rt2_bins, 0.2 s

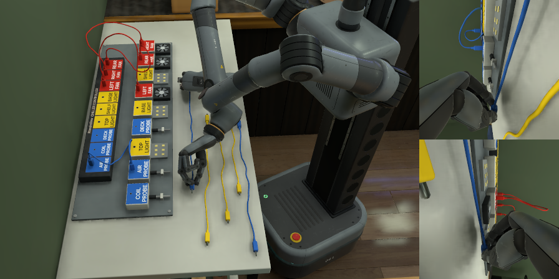R 411 -319 32, -21 -77 -60, 90 -39 18, 2, tips 16 37 123, 25 60 126, 6 52 123, -13 40 61. L 588 75 34, 35 71 -61, -94 31 -17, 3, tips 16 -37 123, 25 -60 125, 6 -52 123, -13 -40 62. Base. Camera 896 770 1040, -31 -60 -74, -89 46 0

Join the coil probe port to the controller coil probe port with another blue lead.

0 128 128 139 128 128 128 255 128 127 128 128 128 128 128 128 128 128 128 127 128 128 138 128 128 128 255 127 130 128 129 127 128 128 127 128 128 128 127 128 128 128
